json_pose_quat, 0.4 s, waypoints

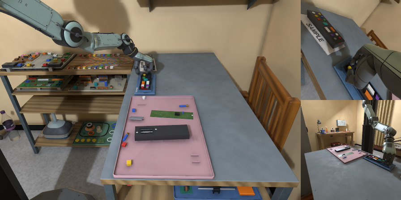R 639 493 827, 2 0 -100, 98 20 2, 7, tips 22 37 129, 24 74 131, 8 53 85, -14 49 75. Camera 433 -659 1359, 17 84 -52, 98 -22 -3
{"arm": {"position": [0.639, 0.493, 0.827], "rotation": [0.006, 0.632, 0.775, 0.007], "gripper": 0.007, "thumb": [0.022, 0.037, 0.129], "index": [0.024, 0.074, 0.131], "middle": [0.008, 0.053, 0.085], "ring": [-0.014, 0.049, 0.075]}}

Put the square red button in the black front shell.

{"arm": {"position": [0.618, 0.431, 0.877], "rotation": [0.004, 0.598, 0.801, 0.006], "thumb": [0.022, 0.038, 0.129], "index": [0.023, 0.074, 0.131], "middle": [0.008, 0.053, 0.089], "ring": [-0.014, 0.048, 0.078]}}
